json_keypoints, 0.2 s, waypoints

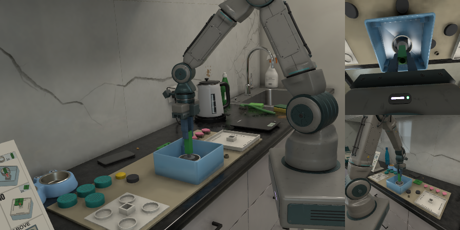R 451 -120 146, -1 0 -100, -42 -91 0, 21. Base. Camera 260 975 506, 21 -95 -25, -98 -20 -7
{"arm": {"points": [451.5, -121.0, 265.8, 459.4, -102.0, 145.9, 442.2, -139.0, 145.8]}, "base": [0.0, 0.0, 0.000]}

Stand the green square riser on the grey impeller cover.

{"arm": {"points": [451.1, -120.8, 257.6, 454.9, -111.3, 137.6, 446.4, -129.4, 137.6]}}
